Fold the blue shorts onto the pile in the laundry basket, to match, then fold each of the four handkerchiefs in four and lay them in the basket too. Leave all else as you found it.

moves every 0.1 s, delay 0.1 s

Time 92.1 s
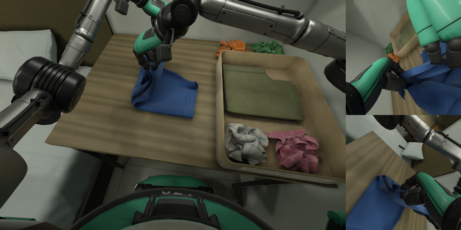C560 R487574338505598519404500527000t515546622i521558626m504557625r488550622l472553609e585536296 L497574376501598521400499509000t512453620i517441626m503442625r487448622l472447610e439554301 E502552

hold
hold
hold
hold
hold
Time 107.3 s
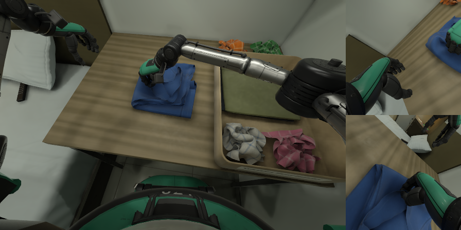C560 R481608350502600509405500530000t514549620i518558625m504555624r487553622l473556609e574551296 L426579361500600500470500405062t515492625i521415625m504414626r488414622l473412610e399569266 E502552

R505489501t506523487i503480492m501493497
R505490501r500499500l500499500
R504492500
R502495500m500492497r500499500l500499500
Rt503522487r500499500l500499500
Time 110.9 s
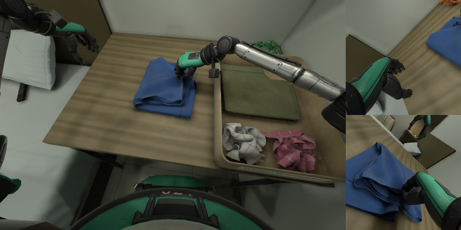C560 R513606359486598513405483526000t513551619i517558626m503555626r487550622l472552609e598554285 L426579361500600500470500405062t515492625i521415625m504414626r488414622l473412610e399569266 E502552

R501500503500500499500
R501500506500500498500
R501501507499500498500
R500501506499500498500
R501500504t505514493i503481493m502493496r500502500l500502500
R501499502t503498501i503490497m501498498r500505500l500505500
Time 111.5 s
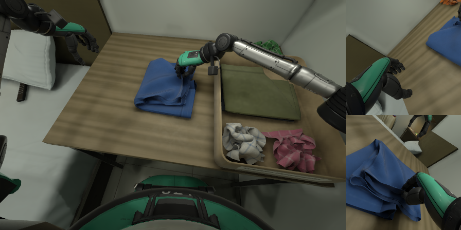C560 R514607361489599512405486526000t513551619i517558626m503555626r487550622l472552609e596554286 L426579361500600500470500405062t515492625i521415625m504414626r488414622l473412610e399569266 E502552

Rt501487504i502498499m501502499r500507500l500505500
Rt500485504i500499499m500502499r500506500l500506500
Rt500484505m500503500
Rt500489502i500502500m500503500r500504500l500505500
Rt500495500i500503500m500504500r500504500l500504500
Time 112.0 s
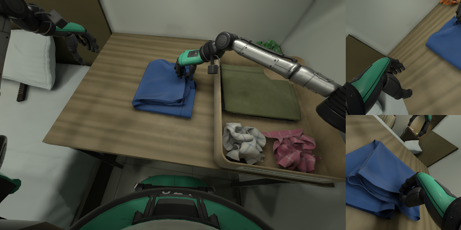C560 R514606362489599512405486526005t515537624i521557625m504557625r487557622l472559609e596554287 L426579361500600500470500405062t515492625i521415625m504414626r488414622l473412610e399569266 E502552

Rt500499499i500503500r500503500
hold
Rt500498500i500504500m500503500r500503500l500503500
R501499499r500503500l500504500
Rt500496500i500504500m500503500r500504500l500504500
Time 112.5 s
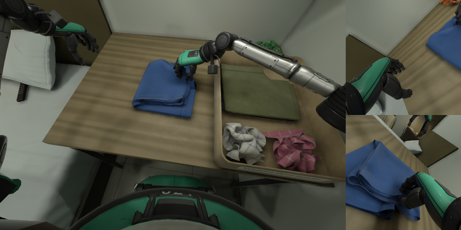C560 R514606362489599512405486526013t515533624i521561625m504561625r487562622l472563609e596554287 L426579361500600500470500405062t515492625i521415625m504414626r488414622l473412610e399569266 E502552

R501499500t500495500i500504500m500504500r500504500l500504500
Rl500503500
Rr500502500
Rt500497500i500503500m500503500r500503500l500503500
Rt500496500i500504500m500504500r500504500l500504500
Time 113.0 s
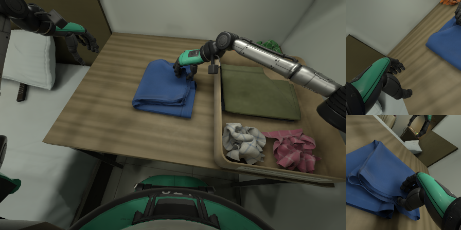C560 R514606362489599512405486526024t515528624i521566625m504567625r487567622l472569609e596554287 L426579361500600500470500405062t515492625i521415625m504414626r488414622l473412610e399569266 E502552

Rr500503500
R500499500
R500498500t500496500i500503500m500503500r500503500l500503500
R498492501500499497500
R496486502501499494500t500496500i500503500m500503500r500503500l500503500
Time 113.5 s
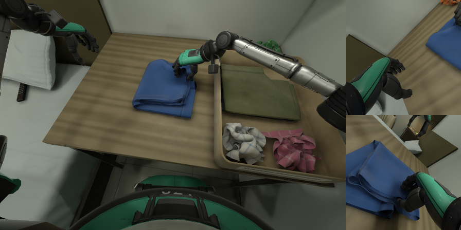C560 R514606362489599512404486526033t515523624i521571625m504571625r487572622l472574609e596554287 L426579361500600500470500405062t515492625i521415625m504414626r488414622l473412610e399569266 E502552

R494483502501498493500t501496500i500503500m500503500r500503500l500503500
R494482503501498494500i500503500m500503500r500503500l500503500
R495482503501498494500t500495500i500504500m500504500r500504500l500504500
R493483503501498494500t500497500
R485484504501497495500t500495500i500505500m500505500r500505500l500505500
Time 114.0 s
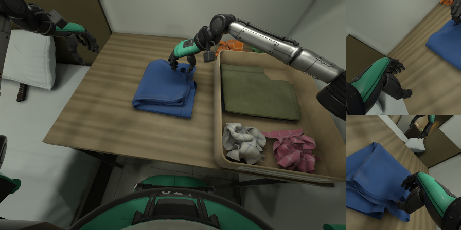C560 R512597363500599514403497523044t515517624i521576625m504576625r487577622l472579609e593548291 L426579361500600500470500405062t515492625i521415625m504414626r488414622l473412610e399569266 E502552

R477483506501496498500t500497500i500503500m500503500r500503500l500503500
R473483507501496500500t500495500i500505500m500505500r500505500l501505500e477489512
R473484507502496500500t500497500i500502500m500502500r500502500l501502500
R473484507502496500500t500494500i500505500m500505500r500506500l501503500
R475485506501496500500r500504500l500502500
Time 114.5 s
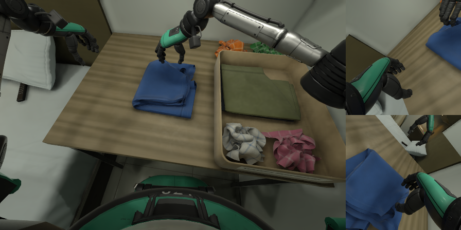C560 R500589366503599516401500516055t515512624i521582625m504582625r487582622l473584609e582543296 L426579361500600500470500405062t515492625i521415625m504414626r488414622l473412610e399569266 E502552

R484489504l500502500
Rl500502500
R500500500501500500500
Rl500501500
R499501500i500501500m500501500r500501500l500501500
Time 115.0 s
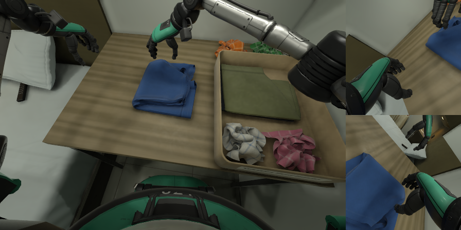C560 R494585368502598517401500513062t515508624i521585625m504585625r487586622l473588609e575541299 L426579361500600500470500405062t515492625i521415625m504414626r488414622l473412610e399569266 E502552

R490506497498501498500
R481513494496502496500i500501500
R475515491495503495500i500501500
R475515492495503495500t500499500i500501500m500501500r500501500l500501500
R475515492495503495500
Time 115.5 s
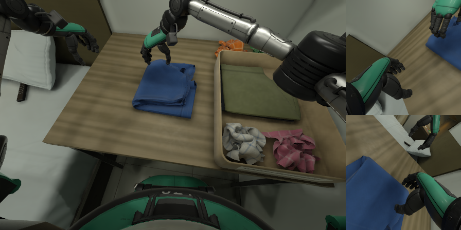C560 R486591365508599511402506516063t515508624i521586625m504586625r487586622l473589609e568541300 L426579361500600500470500405062t515492625i521415625m504414626r488414622l473412610e399569266 E502552

R476516492495503495500t500498500i500501500m500502500r500502500
R476516491495503495500
R477516492496502495500
R485515494498501497500
R494514497
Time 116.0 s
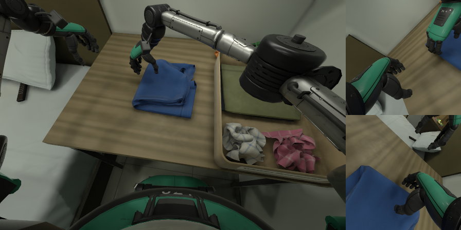C560 R475599360518598502403517519066t515506624i521587625m504588625r487588622l473589609e551542299 L426579361500600500470500405062t515492625i521415625m504414626r488414622l473412610e399569266 E502552

R500513499
R500513499500500500500
R499513499
R498513498e497502499
R499510499
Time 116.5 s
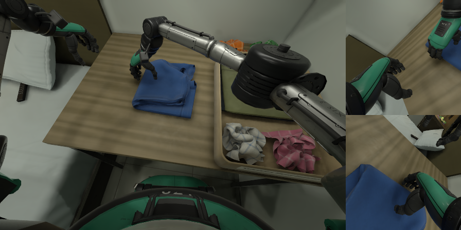C560 R474607360518598501403517520067t515506624i521587625m504588625r487588622l473589609e548545298 L426579361500600500470500405062t515492625i521415625m504414626r488414622l473412610e399569266 E502552

R500506500
R500505500
R500505500
R500506500
R500505500
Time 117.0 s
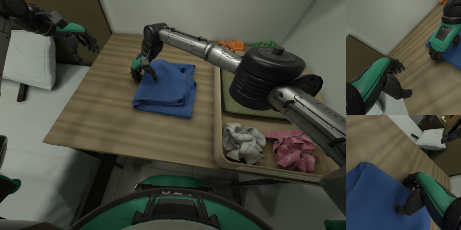C560 R473610360518598502403517520067t515506624i521587625m504588625r487588622l473589609e547546298 L426579361500600500470500405062t515492625i521415625m504414626r488414622l473412610e399569266 E502552

R500503499
hold
Rt500500501
Ri500502501
Rt500502500i500499500m500498500r500498500l500499500
R501502500t500502500
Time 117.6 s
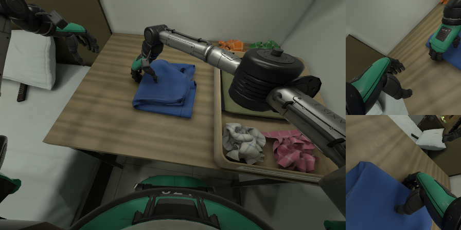C560 R473611360517598502403517520066t515506625i521586625m504588625r487588622l473589609e547547298 L426579361500600500470500405062t515492625i521415625m504414626r488414622l473412610e399569266 E502552

hold
Rl500501500
Rt500502500i500497500m500498500r500498500l499503499
R502502499t500505500i500496500m500499500r500494500l499498499
Rt501512499i500493500m500497500r500494500l499496499
Rt501512499i500492500m500497500r500494500l500496499
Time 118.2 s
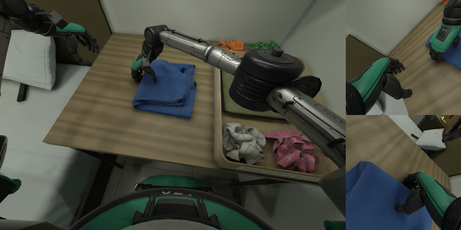C560 R473611360517599502403516520060t515510624i521585625m504585625r487583622l473584610e547547298 L426579361500600500470500405062t515492625i521415625m504414626r488414622l473412610e399569266 E502552

R502502500t501512499i500491500m500495500r500496500l500497499
Rt500508499i500492500m500494500r500495500l500496500
Rt500504500r500494500l500495500
R502501499t499501500m500497500r500495500l500495500
Rt499498501i500499500r500498500l500499500
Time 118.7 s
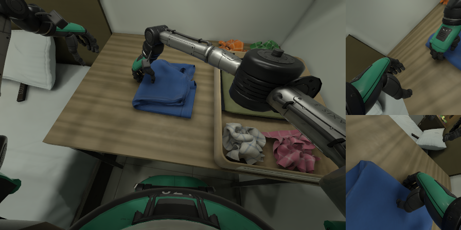C560 R474612360518598502403517520039t516523623i521575625m504578625r487575622l473577609e547547298 L426579361500600500470500405062t515492625i521415625m504414626r488414622l473412610e399569266 E502552

R502501500t499494501i500503500m500501500r500504500l500504500
Rt500491501i500505501m500502501r500506500l500507500
Rt500492500i500506500
Rt500493500i500506501m500502500r500503500
Rt500495500i500506501 L500500500
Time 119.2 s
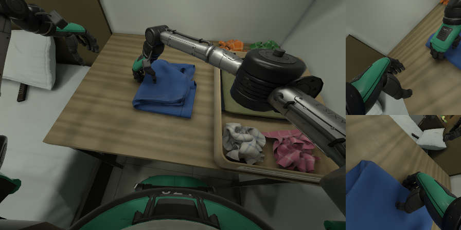C560 R474612360518598502403517520048t515515624i521577625m504579626r487579622l473582609e548547298 L426579361500600500470500405062t515492625i521415625m504414626r488414622l473412610e399569266 E502552

Ri500506500
Rt500501500i500502500r500498500l500498500
Rt500507500i500498500m500498500r500493500l500493500
R501502500t500513499i500494500m500497500
Rt501517497i500492499m500495499
Rt501513498i500492499r500497500l500497500
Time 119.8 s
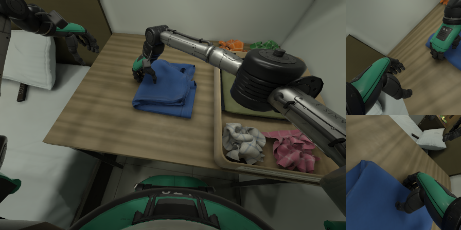C560 R474612360517598502403517520045t515517624i521577625m504579625r487575622l472577609e548547298 L426579361500600500470500405062t515492625i521415625m504414626r488414622l473412610e399569266 E502552

Rt500506500m500496500r500496500l500496500
Rt500501500i500498500m500498500l500497500
Rt500496501i500501501m500500501r500501500l500501500
Rt500492501i500504501m500502501r500504500l500505500
Rt499491502i500505501r500505500l500506500
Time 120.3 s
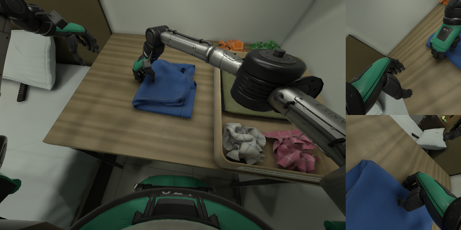C560 R474612360518598502403517520031t516527623i521571625m504574625r487571622l472573609e548547298 L426579361500600500470500405062t515492625i521415625m504414626r488414622l473412610e399569266 E502552

R501501500t499491501i500506500m500501500
R501501500t499493501i500506501
Rt500494500i500507501
hold
Rt500501500i500503501r500498500l500498500
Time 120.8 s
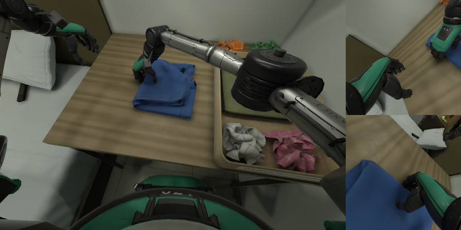C560 R475612360518598502403517520043t515516625i521573625m504576625r487576622l472578609e548547298 L426579361500600500470500405062t515492625i521415625m504414626r488414622l473412610e399569266 E502552

R500502500t501508499i500498500m500499500r500493500l500493500
R501502500t501514498i500495499m500497499
Rt501518497i500493499m500496499
Rt500511498i500494499l500498500
Rt500505499m500497500r500497500l500498500
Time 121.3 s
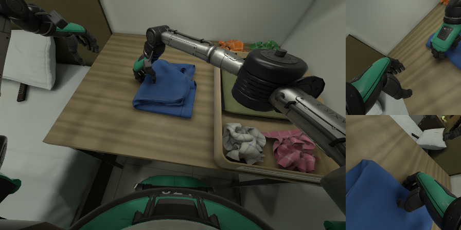C560 R475612360518598502403517520031t516526623i521571625m504574625r487570622l472572609e549547298 L426579361500600500470500405062t515492625i521415625m504414626r488414622l473412610e399569266 E502552

Rr500496500l500497500
R501501499i500497500m500498500l500497500
Rt500501500i500497500
R502501499t500503500i500496500m500498500
Rt501510498i500492499m500496500r500498499l500499500
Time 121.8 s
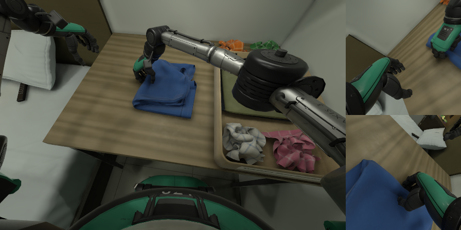C560 R475612360518598502403517520025t515530623i521569625m504570625r487567622l472568609e549547298 L426579361500600500470500405062t515492625i521415625m504414626r488414622l473412610e399569266 E502552

R502501500t501512497i500491498m500496499r500497499l500498500
Rt501509498i500493498m500496499r500496500l500497500
R502502500t501508498i500493498m500497499r500496500l500497500
Rt500505499i500495499m500498500
R502502499t501512496i500492498m500496499
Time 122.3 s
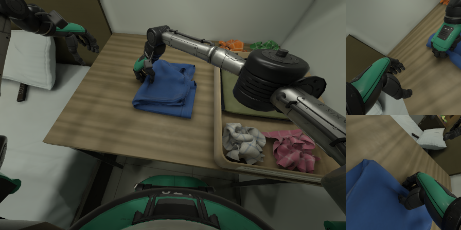C560 R475612360518598502403517520015t516535622i521564624m504567624r487565622l472565609e549547298 L426579361500600500470500405062t515492625i521415625m504414626r488414622l473412610e399569266 E502552

Rt501514495i500490497m500495499r501497500l500499500
R503502500t503522491i499485496m500493498
Rr501497499l500498500
Rt502522490i499484495m501492498r500496499
Ri500483494l500498500
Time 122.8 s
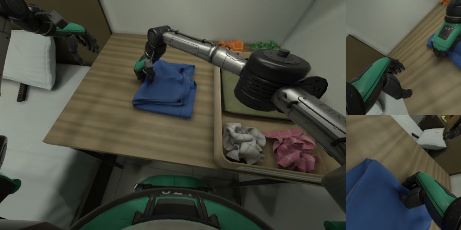C560 R476612360518598502403517520006t517542620i520562625m504564624r488563622l472564609e550547298 L426579361500600500470500405062t515492625i521415625m504414626r488414622l473412610e399569266 E502552

Rt502522489i500481493m501492497r500496500l500498500
R502501499m500492497r500495500l500497500
Rt502523489i499480493m500491497
Rt502523488
Rt502524488m500491497r500496499l500498500
Ri500479492r500496499
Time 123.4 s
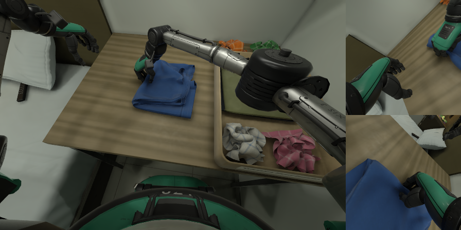C560 R476612359518598502403517520003t517543621i519562625m504561624r487560623l472559609e551547298 L426579361500600500470500405062t515492625i521415625m504414626r488414622l473412610e399569266 E502552

Rm501491497
R501502500t502525487r501496499l500499500
Ri501478492m501491497l500499500
hold
Rm500490496r500496499l500499500
Rt503526486i502478491l500498500
Ri502477491r500496499
hold
R501502499t501527486m501490496r500496499
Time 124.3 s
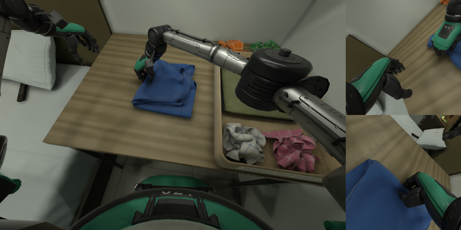C560 R476611360518598502403517520003t519543621i523561626m504560625r487558623l472557610e550547298 L426579361500600500470500405062t515492625i521415625m504414626r488414622l473412610e399569266 E502552

hold
Rt500528485m500489496l500499500
R503496498500500501500t500529485r501496499
R505489498500500502500
R506483498501500503500r501496499
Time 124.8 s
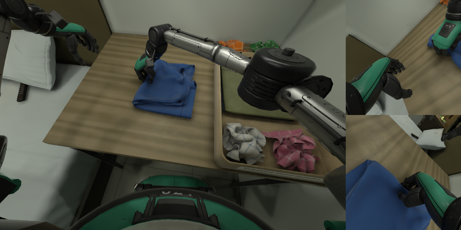C560 R477610359517599502403516520003t520542622i526560626m504559625r487557623l472556610e552547298 L426579361500600500470500405062t515492625i521415625m504414626r488414622l473412610e400569266 E502552

R505480498501500503500i494478491r500496499l500499500
R505480499500500503500m501489495
R504480499500500503500t500529484
R504480499501500504500t500530484i493478490r501496499l500499500
R505480499501500504500
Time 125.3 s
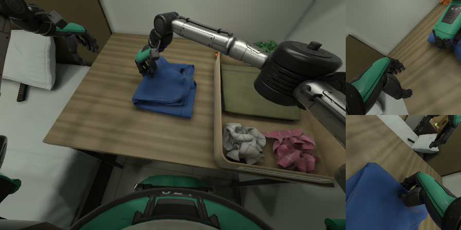C560 R479600359511599503403511520002t521542622i527559626m504558625r487555623l473555610e560545299 L426579361500600500470500405062t515492625i521415625m504414626r488414622l473412610e399569266 E502552

R505480499500500503500e513492501
R504480498500500503500t498532483i490480491e512491501
R503486499l500499500
R501494499500500501500
Rm500489495
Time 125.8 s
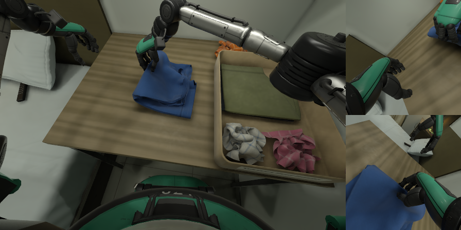C560 R481592358506600504402506520002t523541623i531557626m504558625r487554623l473554610e567542300 L426579361500600500470500405062t515492625i521415625m504414626r488414622l473412610e399569266 E502552

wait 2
Rr500497499
hold
R502496499500500501500
R508487497500500502500
R513479496501500503500
R516475495501500504500
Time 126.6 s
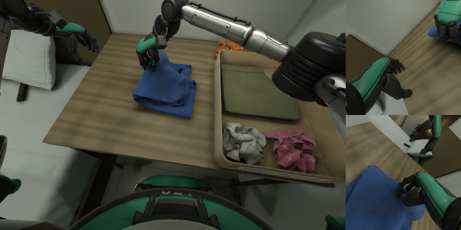C560 R483590357505600504402504520002t523541623i530557626m503557625r487553623l473553610e569541299 L426579361500600500470500405062t515492625i521415625m504414626r488414622l473412610e399569266 E502552

R516475494501500504500
R516476495500500504500
R515475495500500504500
R515476495500500503500
R516475495501500503500e519491495
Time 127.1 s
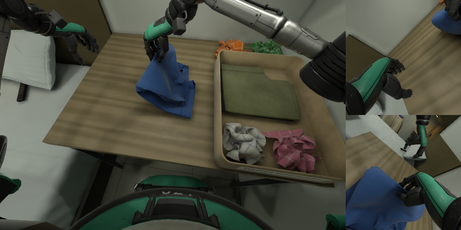C560 R490577355498600506402497520002t523541623i530557626m503557625r487553623l473553610e581539297 L426579361500600500470500405062t515492625i521415625m504414626r488414622l473412610e399569266 E502552

R516476494501500504500e519492494
R516475494500500504500e518494493
R515474495500501505500e516495494
R514473496501502505500
R513473496501502505500
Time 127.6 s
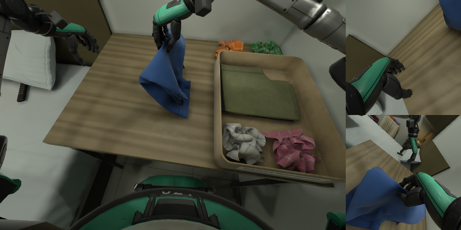C560 R498565353491599507403490520002t523541623i530557626m503557625r487553623l473553610e591536294 L426579361500600500470500405062t515492625i521415625m504414626r488414622l473412610e399569266 E502552

R514473496501502505500
R514473496501502505500
R514472496501501505500
R514472496501501505500
R513474497501503505500
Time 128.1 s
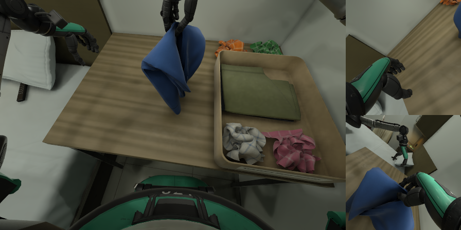C560 R505550351482598510405480523002t522541623i530557626m503557625r487553623l473553610e598534290 L426579361500600500470500405062t515492625i521415625m504414626r488414622l473412610e399569266 E502552

R510479498501507505500e514492491
R507483500501511505500
R506485501501512505500
R506486502501512505500
R507486502501513504500
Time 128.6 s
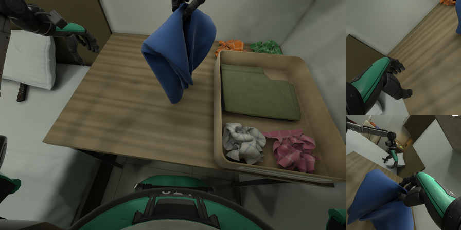C560 R510540350475596515411471536002t522541623i530557626m503557625r487553623l473553610e605531286 L426579361500600500470500405062t515492625i521415625m504414626r488414622l473412610e399569266 E502552

R507485501501513504500
R506485501502513504500
R506485501502512504500
R506485501501512505500
R506486502501513505500
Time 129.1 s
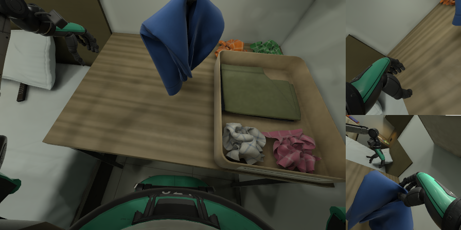C560 R513533352473593524424464554002t522541623i530557626m503558626r487553623l473553610e610528282 L426579361500600500470500405062t515492625i521415625m504414626r488414622l473412610e399569266 E502552

R506486502501513504500
R506486501502513504500
R507488501503513503500
R508491501503513502500
R508492501503513501500
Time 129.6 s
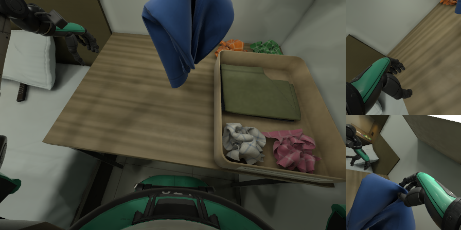C560 R517526353472590533442457569002t521541623i530557626m503558626r487553623l473553610e612525279 L426579361500600500470500405062t515492625i521415625m504414626r488414622l473412610e399569266 E502552

R508493501503513501500
R508493502503514501500e502494498
R508493501503514501500
R508492501504514501500
R508492501504513501500
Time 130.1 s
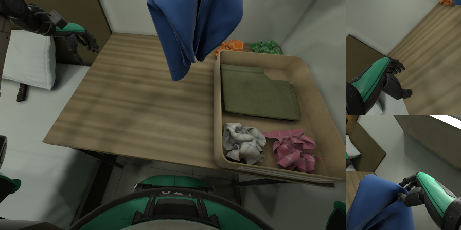C560 R521523355480587544461451578002t521541623i530557626m503558626r487553623l473553610e613523278 L426579361500600500470500405062t515492625i521415625m504414626r488414622l473412610e399569266 E502552

R507493502503513501500
R507493502503514501500
R507493502503514501500
R507492501503513501500
R507492501503513501500
